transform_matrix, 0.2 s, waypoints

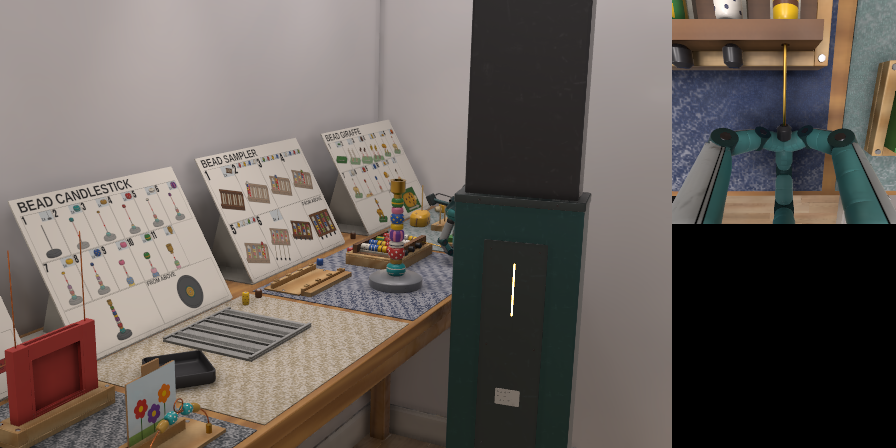R 266 207 11, 3 17 -99, 79 -61 -8, 0, tips 0 -6 136, 5 3 136, -7 4 136. Base. Camera -1734 -240 560, 91 34 -23, 36 -93 1
matrix: 0.617 0.787 0.027 0.266 0.773 -0.612 0.168 0.207 0.149 -0.083 -0.985 0.011; gripper: 0.000; thumb: 0.000 -0.006 0.136; index: 0.005 0.003 0.136; middle: -0.007 0.004 0.136
base: 0.000 0.000 0.000

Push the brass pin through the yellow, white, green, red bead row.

matrix: 0.616 0.787 0.027 0.267 0.773 -0.612 0.168 0.210 0.149 -0.082 -0.985 0.015; gripper: 0.009; thumb: 0.000 0.008 0.124; index: -0.014 -0.008 0.118; middle: 0.012 -0.007 0.118
